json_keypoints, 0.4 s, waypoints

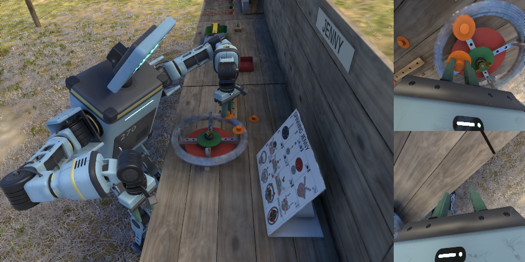R 476 -329 1046, 0 -1 -100, 0 -100 1, 46. L 433 264 1055, 0 -1 -100, -24 -97 1, 22. Base. Camera 992 -655 1811, -49 61 -62, 81 58 -8
{"right": {"points": [476.0, -328.1, 1165.6, 476.2, -295.9, 1045.4, 476.3, -362.2, 1045.9]}, "left": {"points": [433.3, 265.0, 1175.2, 428.2, 243.1, 1055.5, 438.4, 284.2, 1055.0]}, "base": [0.0, 0.0, 0.000]}

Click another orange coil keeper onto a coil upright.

{"right": {"points": [476.0, -327.9, 1165.8, 476.2, -295.8, 1045.5, 476.3, -362.0, 1046.1]}, "left": {"points": [433.4, 265.4, 1175.3, 431.0, 254.3, 1055.4, 435.8, 273.9, 1055.2]}, "base": [-43.9, 21.6, 0.000]}
